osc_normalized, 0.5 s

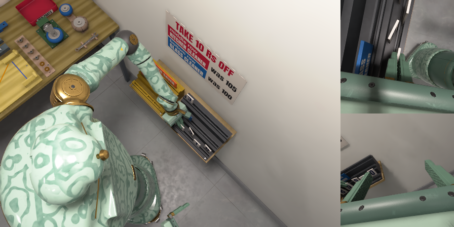R 326 -219 220, 90 32 -29, 28 -94 -18, 110. L 384 196 86, 23 -38 -90, -86 -51 0, 4. Base. Camera 250 -129 1373, 7 29 -95, 97 -23 0

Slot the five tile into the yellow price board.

[0.000, 0.000, 0.000, 0.000, 0.000, 0.000, -1.00, -0.017, 0.094, 0.451, 0.000, 0.000, 0.000, 1.00, 0.000, 0.000, 0.000]
